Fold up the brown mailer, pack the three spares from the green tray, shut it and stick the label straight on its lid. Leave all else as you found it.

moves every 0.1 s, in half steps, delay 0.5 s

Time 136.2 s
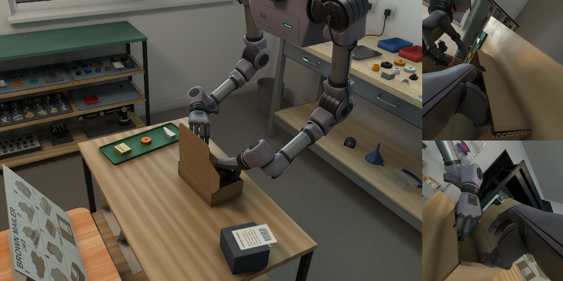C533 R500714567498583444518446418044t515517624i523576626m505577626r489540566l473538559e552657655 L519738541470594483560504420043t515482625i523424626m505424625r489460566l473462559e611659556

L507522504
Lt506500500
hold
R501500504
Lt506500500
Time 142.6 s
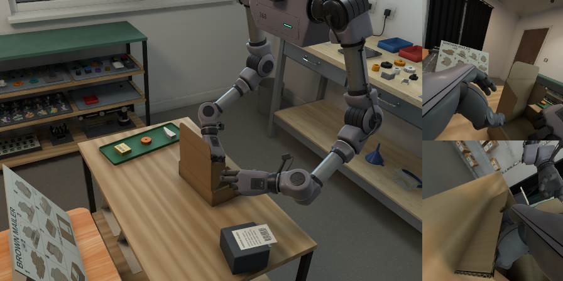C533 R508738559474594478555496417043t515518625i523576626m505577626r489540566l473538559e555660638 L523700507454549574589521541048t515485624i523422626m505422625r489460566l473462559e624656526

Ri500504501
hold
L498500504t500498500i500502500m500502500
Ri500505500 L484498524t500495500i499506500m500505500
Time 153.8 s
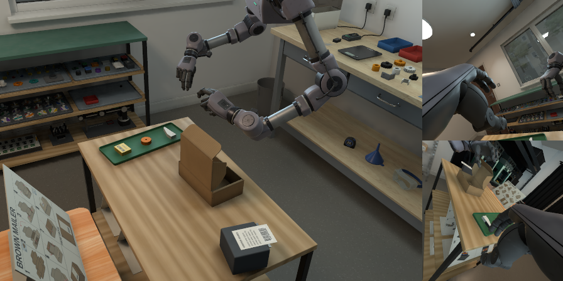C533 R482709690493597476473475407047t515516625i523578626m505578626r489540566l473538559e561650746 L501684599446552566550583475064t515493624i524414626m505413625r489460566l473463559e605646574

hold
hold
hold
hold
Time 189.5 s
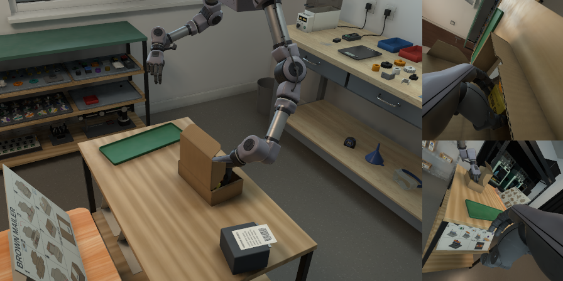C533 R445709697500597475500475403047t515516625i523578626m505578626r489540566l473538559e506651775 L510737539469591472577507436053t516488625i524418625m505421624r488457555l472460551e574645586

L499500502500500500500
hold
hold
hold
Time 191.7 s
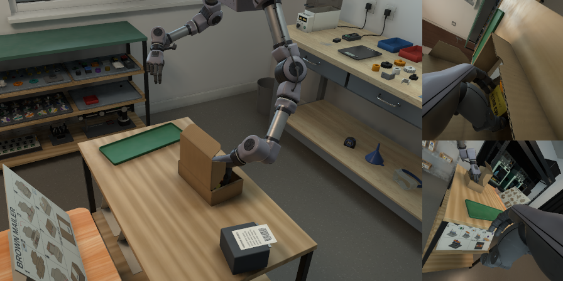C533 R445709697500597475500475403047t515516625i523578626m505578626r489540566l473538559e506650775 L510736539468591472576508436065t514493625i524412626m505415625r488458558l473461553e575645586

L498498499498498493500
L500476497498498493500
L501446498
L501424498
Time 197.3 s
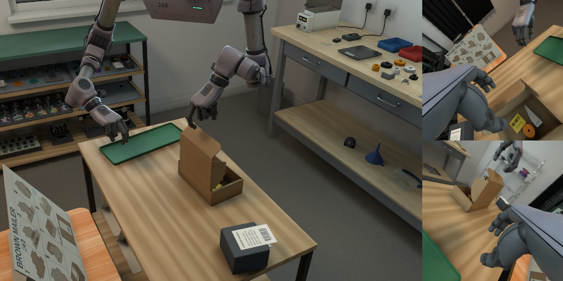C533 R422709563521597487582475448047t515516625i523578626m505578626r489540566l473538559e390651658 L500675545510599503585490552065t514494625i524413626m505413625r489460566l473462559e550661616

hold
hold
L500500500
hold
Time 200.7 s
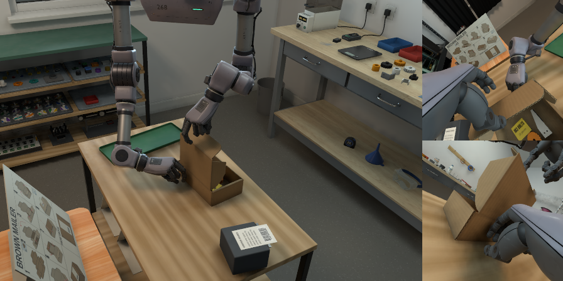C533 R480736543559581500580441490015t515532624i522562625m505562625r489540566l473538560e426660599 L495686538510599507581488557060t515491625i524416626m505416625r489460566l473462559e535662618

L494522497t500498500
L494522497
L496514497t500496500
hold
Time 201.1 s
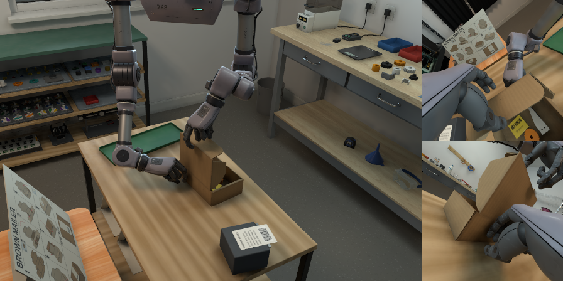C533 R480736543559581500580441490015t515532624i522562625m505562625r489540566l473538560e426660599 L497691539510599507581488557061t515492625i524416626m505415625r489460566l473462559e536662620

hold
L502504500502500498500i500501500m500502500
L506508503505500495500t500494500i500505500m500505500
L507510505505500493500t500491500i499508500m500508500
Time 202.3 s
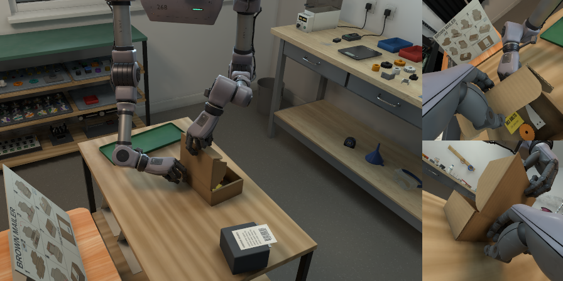C533 R480736543559581500580441490015t515532624i522562625m505562625r489540566l473538560e426660599 L498698540515598510580482557046t515486625i523425626m505425625r489460566l473462559e535662621

L531518523482500528500
L535524525479502529500
L533528525479500529500
L529530525479500531500
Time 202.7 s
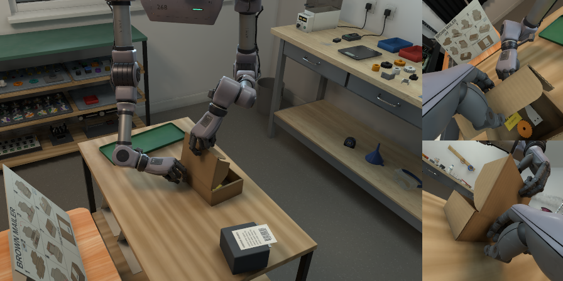C533 R480736543559581500580441490015t515532624i522562625m505562625r489540566l473538560e426660599 L501700542511599508581487557045t515485624i523426625m505426625r489460564l473462558e544661625

L529534523479500531500
L527538520479498529500
L526540518480498527500
L522542517480498527500
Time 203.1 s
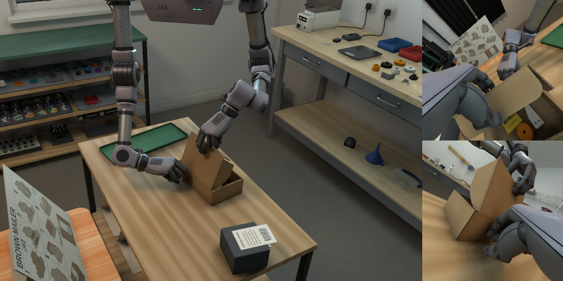C533 R480736543559581500580441490015t515532624i522562625m505562625r489540566l473538560e426660599 L507703546492600494582510557043t515484624i523426625m505426625r489460563l473462557e560654636

L520542515480498527500
L515538510482500526500
L509534507485500522500t501495500
L507530505487498518500
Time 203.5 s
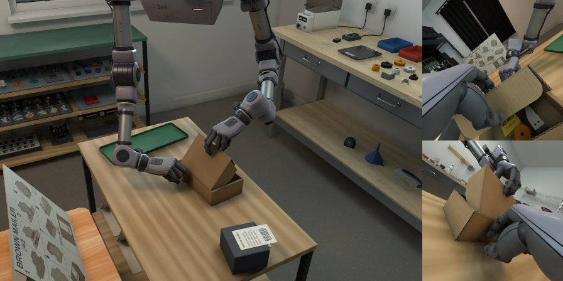C533 R480736543559581500580441490015t515532624i522562625m505562625r489540566l473538560e426660599 L511708549473594481577533554042t515484624i523426625m505426625r489460563l473462557e562651643

L506522503490498513500
L504514501493500507500
L500506498498500502500
hold
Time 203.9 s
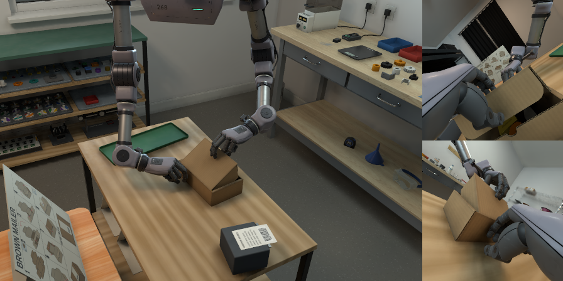C533 R480736543559581500580441490015t515532624i522562625m505562625r489540566l473538560e426660600 L515716552453582467567558547042t515483624i523426625m505426625r489460563l473462557e556653644

Lt501493499i500505499m500505499l500500499
L500500500t501494499i500504499m500504499
L505500505505500493500t500498500i500501500m500501500l500499500
L511500510513502484500t500501500i500499500m500499500l500500501
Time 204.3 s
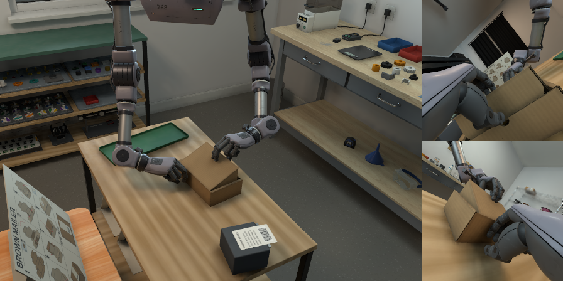C533 R480736543559581500580441490015t515532624i522562625m505562625r489540566l473538560e426660600 L516719553446575462562566543042t515484624i523426625m505426625r489460563l473462557e554654642

L513502510517502478500i500499500m500499500
L511504508518500474500t500502500i500499500m500499500
L507504507518500472500t500502500
L507504505518500472500t500504500i500498500m500498500
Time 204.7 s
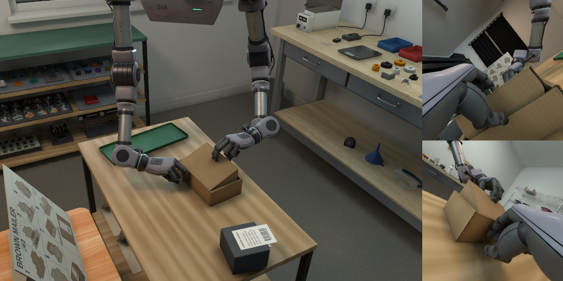C533 R480736543559581500580441490015t515532624i522562625m505562625r489540566l473538560e426660599 L516719553448577463563564544042t515483624i523426625m505426625r489460563l473462557e555654643

L507506505518500474500t500506500i501493500m500494499r500500501
L507508505515500478500t500504500i501492500m500494499r500500502l500500501
L505512505513500482500i501494500
L504516503510500485500r500500502l500500502
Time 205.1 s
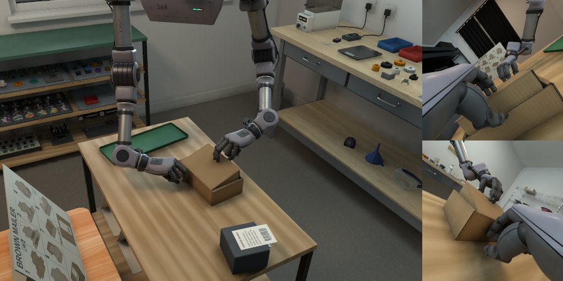C533 R480736543559581500580441490015t515532624i522562625m505562625r489540566l473538560e426660599 L518720555463589474573545551047t515485624i523423625m505422626r489460563l473462558e560651645

L502522500507500491500i500501500l500500501
L502524500
L502522500502500498500i500502500m500502501
L500518500m500503501
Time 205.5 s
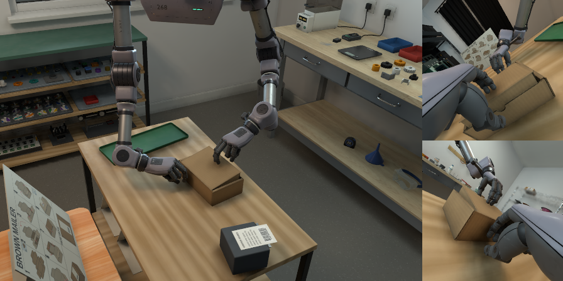C533 R480736543559581500580441490015t515532624i522562625m505562625r489540566l473538560e426660599 L521722556479596485579526555059t515490624i524416625m505415625r489460565l473462558e564649645

L502516502
Li500501500m500503501
Lm500504501
hold
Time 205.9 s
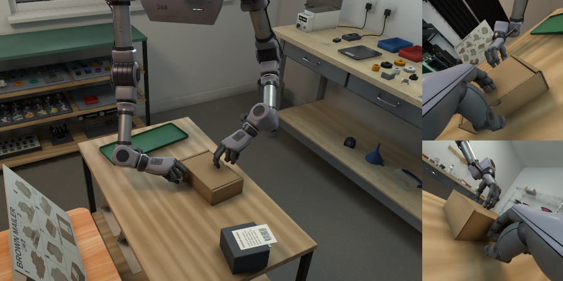C533 R480736543559581500580441490015t515532624i522562625m505562625r489540566l473538560e426660600 L521726556482598488580521556060t515490624i524416625m505414625r489460566l473462559e563650643

Li500502500m500505501
Li500502501m500505502
R498498500 L502510502t500501500i500500501m500504502
R493490495 L502496502505498493500
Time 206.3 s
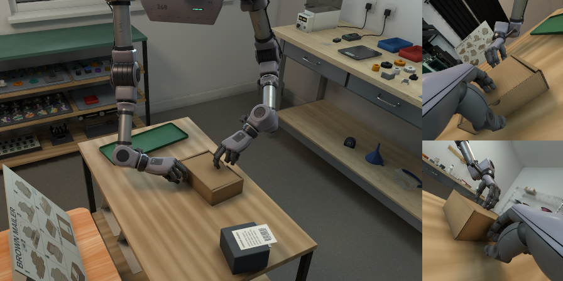C533 R480736543559581500580441490015t515532624i522562625m505562625r489540566l473538560e426660599 L521726556481597487580523555059t515490624i524416625m505415624r489460566l473462559e563651643

R483476489 L504478503505498491500i500499500
R478448485 L502450502
R470426483500502502500 L503426496m500499499
R446426494499506504500 L511416481500508502500m500497499
R422438508501510508500 L520416465499518504500
R411446515502512510500 L521418455499522506500
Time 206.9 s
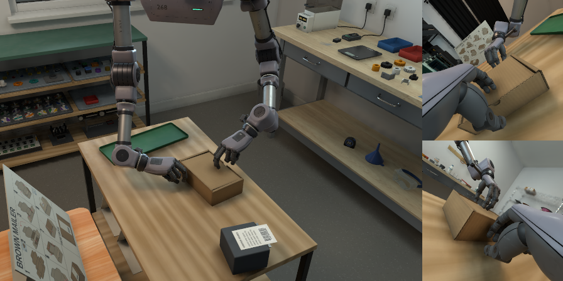C533 R479734542559581500580442490015t515532624i522562625m505562625r489540566l473538560e425661601 L521725557483598488580520556059t515490624i524417626m505417626r489460566l473462559e565650644

R411448515502514510500 L523418455499522506500
R410450517502514510500 L523420455499520506500
R410450517502514510500 L522426459499518506500
R408448516502514510500 L514452474499512504500
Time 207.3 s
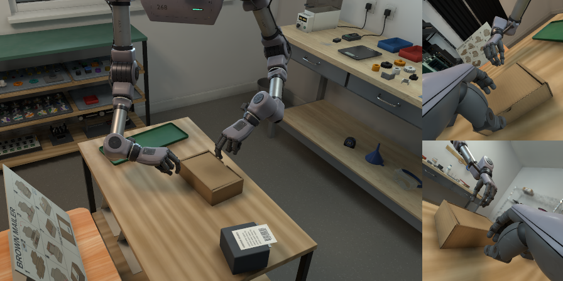C533 R469720540556583498582444488015t515532624i522562625m505562625r489540566l473538560e420662613 L523710554484598489582519553059t515491624i524416626m505416625r489460566l473462559e577645640

R409450514502512510500 L503484490500506502500
R408450518502512510500 L498500500
R415452513500512510500
R448470508501508506500
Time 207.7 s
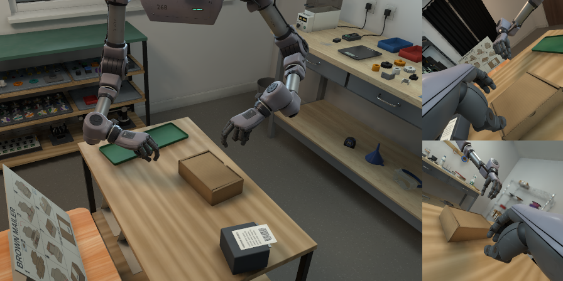C533 R453711543550587495584450480015t515532624i522562625m505562625r489540566l473538560e410662622 L527694546479597491588523541060t515491624i524416626m505416625r489460566l473462559e587641630

hold
R502500500
hold
R498500500
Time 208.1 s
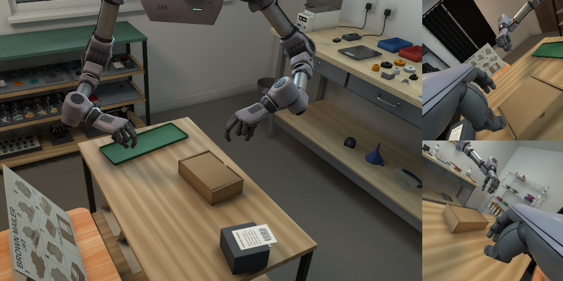C533 R431698547541591491586459470015t515532624i522562625m505562625r489540566l473538560e387654633 L529688542476597492590525536060t515491624i524416626m505416625r489460566l473462559e590639625

L500500500 B504505497
B510513491
B518523484
B525532478
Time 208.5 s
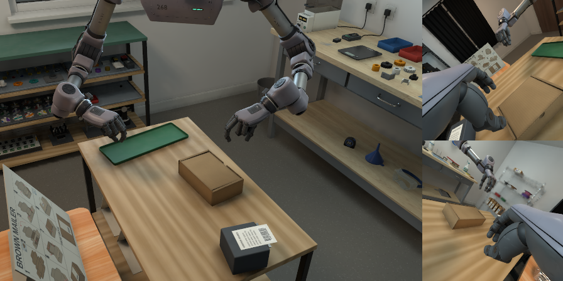C533 R427696547539592491586460468015t515532624i522562625m505562625r489540566l473538560e384653634 L529688542477597492590525536060t515491624i524416626m505416625r489460566l473462559e590639625

B531540474
B536546469
B538548467
B541551465
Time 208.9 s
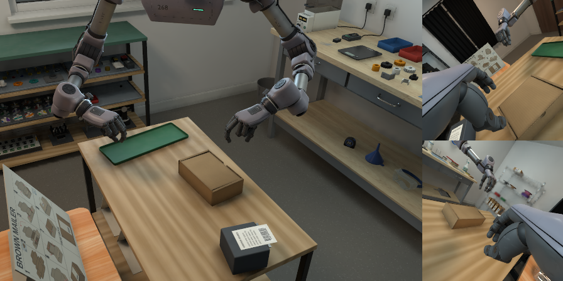C533 R427696546539592491586460467015t515532624i522562625m505562625r489540566l473538560e387653633 L530688541476597493590525535060t515491624i524416626m505416625r489460566l473462559e593639622

B541551465
B540550466
B537546468
B534543471
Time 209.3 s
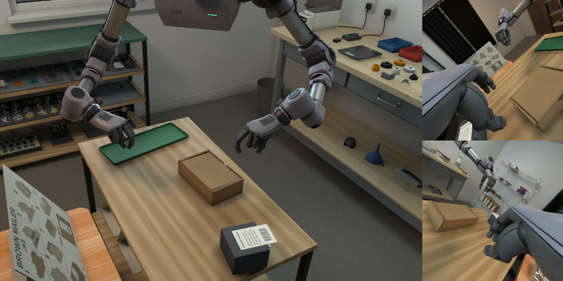C533 R437696536538592488583460461015t515532624i522562625m505562625r489540566l473538560e402653626 L538688523476597494593524528060t515491624i524416626m505416625r489460566l473462559e607639600

B528536476
B522528481
B515519487
B508509493
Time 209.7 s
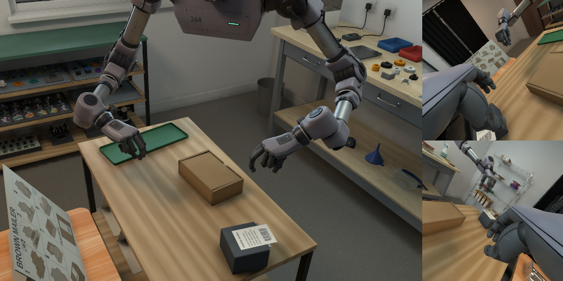C533 R449696520536592483578460451015t515532624i522562625m505562625r489540566l473538560e427653611 L548688494476597497595525517060t515491624i524416626m505416625r489460566l473462559e627639559

hold
hold
hold
hold
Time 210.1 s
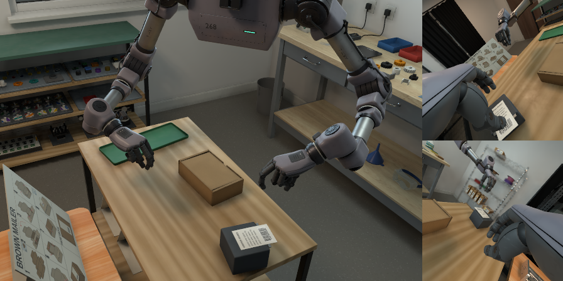C533 R455696509535592481574460446015t515532624i522562625m505562625r489540566l473538560e438653603 L553688477476597499596524511060t515491624i524416626m505416625r489460566l473462559e634639539

hold
hold
R500502500 L500502500
R500510500e500510500 L500510500e500510500
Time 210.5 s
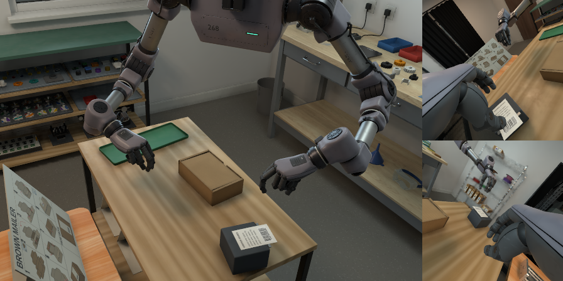C533 R455696508535592481574460446015t515532624i522562625m505562625r489540566l473538560e439653603 L552688476475597499596525510060t515491624i524416626m505416625r489460566l473462559e634639538

R500524500e500524500 L500524500e500524500
R500538500e500538500 L500538500e500538500
R500550500e502544498 L500550500e496548502
R500552500e504546498 L500552500e494550503
R500548500e502542500 L500548500e496544502
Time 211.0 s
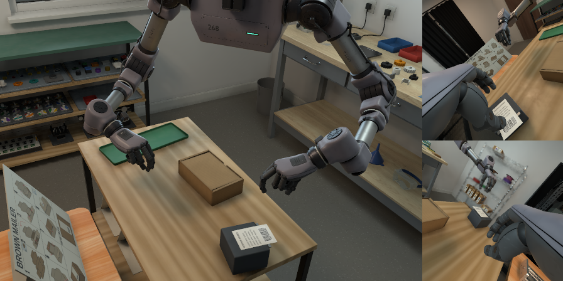C533 R455696508535592481574460446015t515532624i522562625m505562625r489540566l473538560e439654603 L553688475475597499596525510060t515491624i524416626m505416625r489460566l473462559e634640538

R500542500e500542500 L500542500e500542500
R500540500e498542500 L500540500e502542500
R500542500e498544500 L500540500e502542500
R500542500e500542500 L500542500e500542500
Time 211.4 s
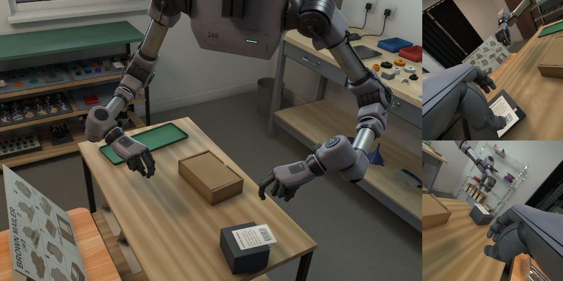C533 R455705508535592481574460446015t515532624i522562625m505562625r489540566l473538560e439663602 L553697475475597499596525510060t515491624i524416626m505416625r489460566l473462559e634649539

R500540500e498542500 L500540500e500542500
R500532500e494540503 L500532500e506538497
R500516500e494526503 L500516500e507522495
hold
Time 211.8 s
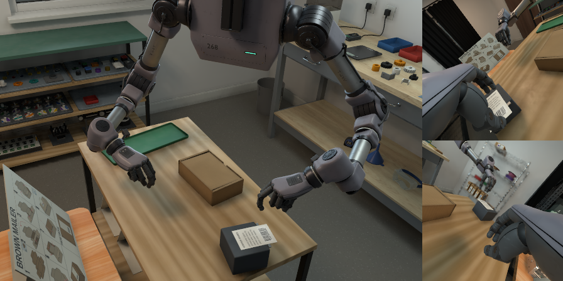C533 R455715508535592481574460446015t515532624i522562625m505562625r489540566l473538560e439672602 L553707475475597499596525510060t515491624i524416626m505416625r489460566l473462559e634658539

hold
hold
hold
R500500500 L508498465490518501500
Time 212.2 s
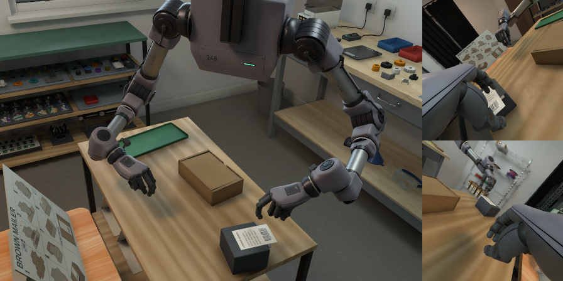C533 R455722508535592481574460446015t515532624i522562625m505562625r489540566l473538560e439678602 L553714475475597499596525510060t515491624i524416626m505416625r489460566l473462559e634665538

L513496428482538502500
L512496402482546504500
L505498397491546505500
L497506398505542507500
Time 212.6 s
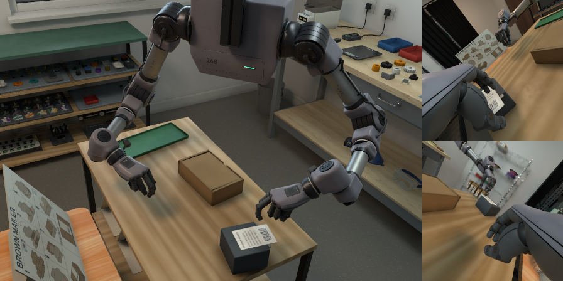C533 R455722508535592481574460446015t515532624i522562625m505562625r489540566l473538560e439679603 L553714475475597499596525510060t515491624i524416626m505416625r489460566l473462559e635666538

L489514401515538508500
L486524419517530510500
L490536437515522510500
L494538454513516510500
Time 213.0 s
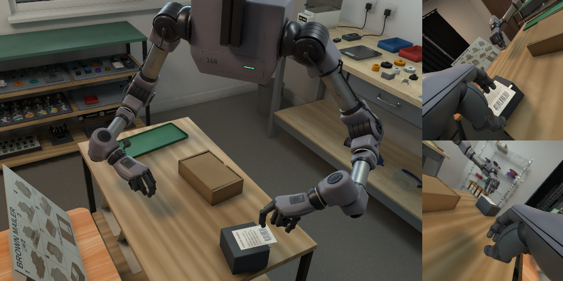C533 R455722508535592481574460446015t515532624i522562625m505562625r489540566l473538560e439679603 L555714460472596496595527482060t515491624i524416626m505416625r489460566l473462559e623672521

L497524476507510505500
hold
L502502502500500498500
hold
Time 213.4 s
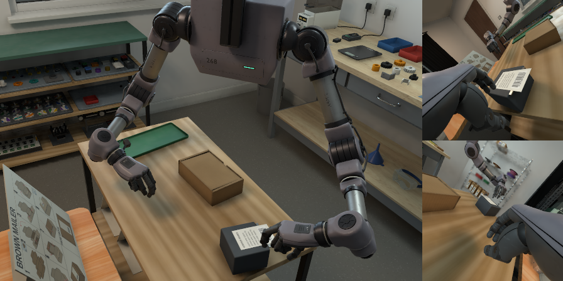C533 R455722508535592480574460446015t515532624i522562625m505562625r489540566l473538560e439679603 L553718442465593513585537462060t515491624i524416626m505416625r489460566l473462559e601672496

L500500498
hold
L500504500t500498500i500501500m500502500
L504518498t500494500i500504500m500506500
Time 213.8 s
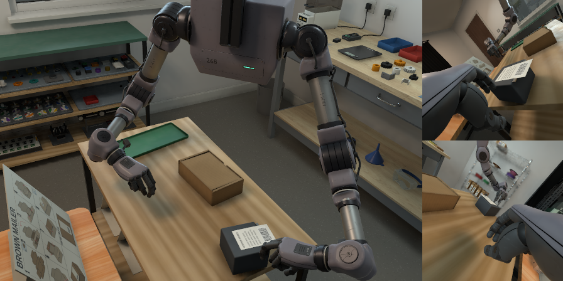C533 R455722508535592481574460446015t515532624i522562625m505562625r489540566l473538560e439679603 L552722438462591519581542459060t515491624i524416626m505416625r489460566l473462559e596669489

L505530495t500491500i499508500m500509500
L502534500t500489500i499510500m500510500
L499534506t500489500i499511500m500510500
L497530510t500497500i499506500m500505500
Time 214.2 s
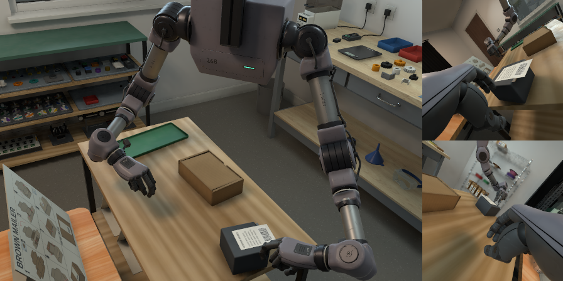C533 R455722508535592481574460446015t515532624i522562625m505562625r489540566l473538560e439679603 L552722437462591519581542459060t515491624i524416626m505416625r489460566l473462559e596669489

L497522510t500497500i500504500m500504500
L496514515i500503499m500502499
L494508517t501490498i499507498m500506498r500500498l500500499
L494504517t500498500i500501500m500501500r500499500l500500501
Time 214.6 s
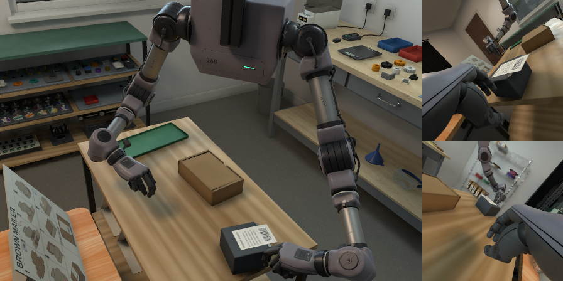C533 R455722508535592481574460446015t515532624i522562625m505562625r489540566l473538560e439679603 L553728437462590519581543459040t515480624i523425626m505426625r489460566l473462559e594668487

L496502515t500495499i500502500m500502500r500500499l500500499
L496500517500498500500t500503501i500497501m500498501r500500501l500500501
L496500519500496500500
L497502523500492500500
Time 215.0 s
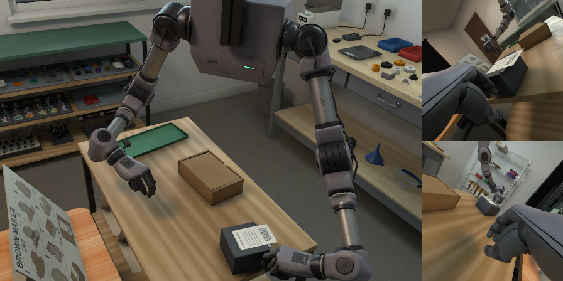C533 R455722508535592481574460446015t515532624i522562625m505562625r489540566l473538560e439679603 L552732439462591519581542459030t515476624i522431626m505431625r489460566l473462559e593669488

L498502529500488500500m500499500
L497504537502486500500i500495500
L493506543502486502500i501492501
L489506544500486502500i501489502
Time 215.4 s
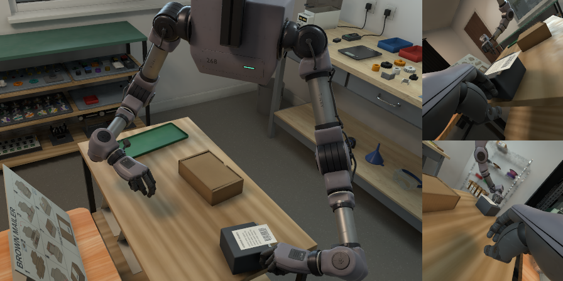C533 R455722508535592481574460446015t515532624i522562625m505562625r489540566l473538560e439679603 L551732443462591519581542460024t515472624i522433625m505433625r489460566l473462559e596673494

L485506544500484500500i501486502
L483506542500484500500i501483502
L481506541498486500500i502482503
L480506537498488500500i502480503
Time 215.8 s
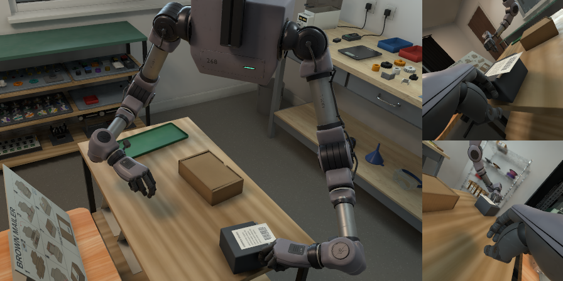C533 R456722507535592480574460446015t515532624i522562625m505562625r489540566l473538560e439679602 L551732446461591515585542467023t515474624i522440624m505432625r489460566l473462560e599676501

L484504530500490500500i502480502
L485504524500494500500i502479502
L486502516i502479502
L496496499498498500500i502479502
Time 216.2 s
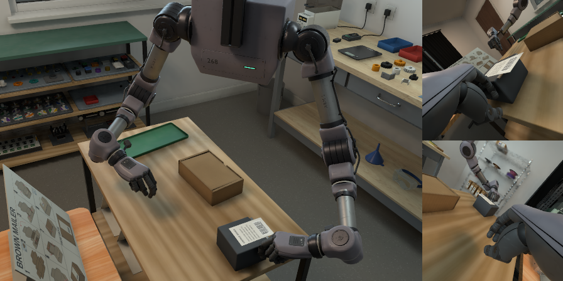C533 R456722507535592481574460446015t515532624i522562625m505562625r489540566l473538560e439679602 L551732452459591512588542477023t515474625i522440623m505432625r489460566l473462560e605679512

L509490489i502480501
L536478499499492504500
L555470519497484508500i501493500
L547474538496476513500i499507500
